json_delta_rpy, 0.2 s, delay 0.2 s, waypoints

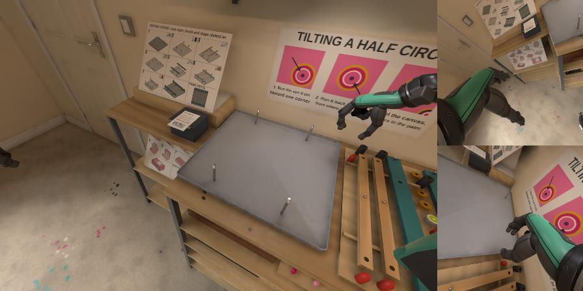R 425 -515 171, 0 0 -100, 95 30 0, 42, tips 15 18 124, 24 74 125, 6 75 125, -10 40 66, -22 39 60. L 398 323 218, 0 -1 -100, -93 37 0, 96, tips 15 12 123, 21 -106 124, 4 -106 125, -13 -107 122, -28 -104 102. Base. Head -15 38. Camera 121 -22 490, 70 -20 -68, -26 -97 2

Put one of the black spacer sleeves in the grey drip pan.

{"right": {"position": {"x": 13.4, "y": -100.5, "z": -26.2}, "rotation": {"roll": -0.5, "pitch": 0.0, "yaw": 2.2}, "grip": 0.35, "thumb": {"thumb_x": 0.0, "thumb_y": 6.5, "thumb_z": -0.2}, "index": {"index_x": -0.2, "index_y": -3.3, "index_z": -0.3}, "middle": {"middle_x": 0.0, "middle_y": -3.8, "middle_z": -0.2}, "ring": {"ring_x": 0.0, "ring_y": 0.3, "ring_z": -1.5}, "little": {"little_x": 0.2, "little_y": 0.0, "little_z": -0.1}}, "left": {"position": {"x": -0.1, "y": 0.3, "z": 0.3}}, "base": {"forward": 0.1, "left": 0.2, "turn_left": 0.1}, "head": {"pan": -0.1, "tilt": -0.1}}
